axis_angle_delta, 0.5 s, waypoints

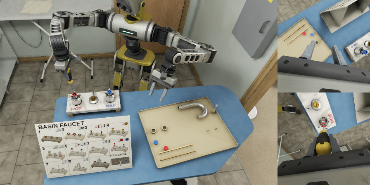R 544 -153 287, 0 0 -100, 95 32 0, 31. L 497 319 297, 46 -11 -88, -24 -97 0, 50. Base. Camera 1108 427 1040, -61 -20 -76, -36 93 5

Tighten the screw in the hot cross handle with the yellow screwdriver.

right position: -0.1 0.0 -0.4; rotation: 0.01 0.01 -1.00 59.0; gripper: 2.2
left position: 0.1 0.0 0.0
base: 0.0 0.0 0.0
